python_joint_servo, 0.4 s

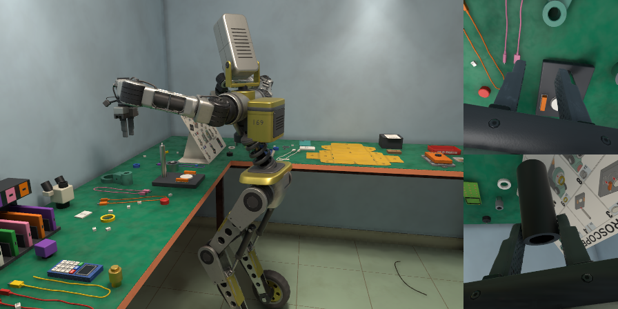R joints 123 73 -101 141 76 -111 109, 348 -340 287, 40 -47 -79, 76 65 0, 37. L joints 111 44 -104 89 105 -92 -128, 486 228 245, 0 0 -100, 15 -99 0, 35. Torso joints 357. Base. Camera -583 1331 540, 44 -86 -26, -89 -45 -1
right.servo_j([2.154, 1.270, -1.768, 2.460, 1.332, -1.937, 1.905])
right.gripper.move(0.037)
left.servo_j([1.943, 0.763, -1.809, 1.554, 1.837, -1.599, -2.227])
left.gripper.move(0.035)
torso.move(0.357)
base.move(0.000, 0.000, 0.000)

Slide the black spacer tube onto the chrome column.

right.servo_j([2.154, 1.235, -1.756, 2.458, 1.358, -1.937, 1.924])
right.gripper.move(0.000)
left.servo_j([1.943, 0.765, -1.809, 1.556, 1.835, -1.598, -2.227])
